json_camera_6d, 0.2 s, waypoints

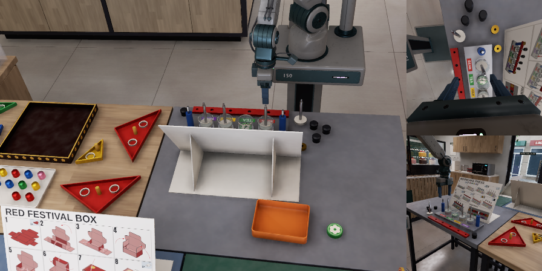R 215 -145 1604, 11 71 69, -18 70 -69, 72. Base. Camera 1202, -10 -71 -69
{"arm": {"position": [0.215, -0.145, 1.604], "rotation": [0.978, 0.043, -0.206, -0.177, 0.701, -0.690], "gripper": 0.072}, "base": [0.000, 0.000, 0.000]}

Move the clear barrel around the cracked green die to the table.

{"arm": {"position": [0.167, -0.127, 1.608], "rotation": [0.978, 0.047, -0.204, -0.178, 0.701, -0.691], "gripper": 0.072}, "base": [0.000, 0.000, 0.000]}
